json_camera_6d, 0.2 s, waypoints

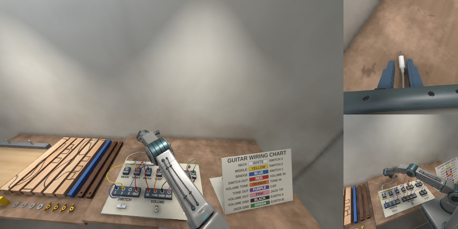R -74 261 962, 62 47 63, 42 47 -77, 21. Base. Camera 769, 0 -85 -53
{"arm": {"position": [-0.074, 0.261, 0.962], "rotation": [0.662, -0.744, -0.092, 0.424, 0.473, -0.772], "gripper": 0.021}, "base": [0.000, 0.000, 0.000]}

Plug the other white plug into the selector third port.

{"arm": {"position": [-0.063, 0.274, 0.974], "rotation": [0.650, -0.756, -0.076, 0.457, 0.468, -0.756], "gripper": 0.021}, "base": [0.000, 0.000, 0.000]}
